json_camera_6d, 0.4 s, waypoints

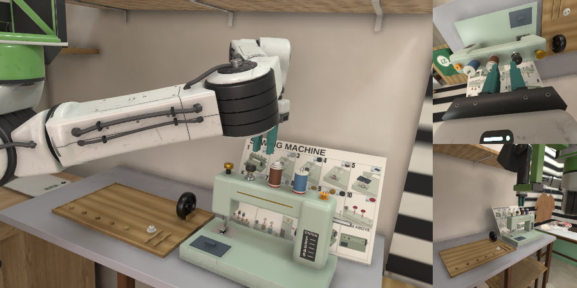R 117 9 853, -6 96 27, -86 -18 47, 24. Base. Camera 540, 6 -96 -27
{"arm": {"position": [0.117, 0.009, 0.853], "rotation": [-0.502, 0.204, -0.841, -0.863, -0.184, 0.470], "gripper": 0.024}, "base": [0.000, 0.000, 0.000]}

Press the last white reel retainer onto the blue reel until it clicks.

{"arm": {"position": [-0.031, 0.058, 0.909], "rotation": [-0.495, 0.206, -0.844, -0.867, -0.185, 0.463], "gripper": 0.024}, "base": [0.000, 0.000, 0.000]}
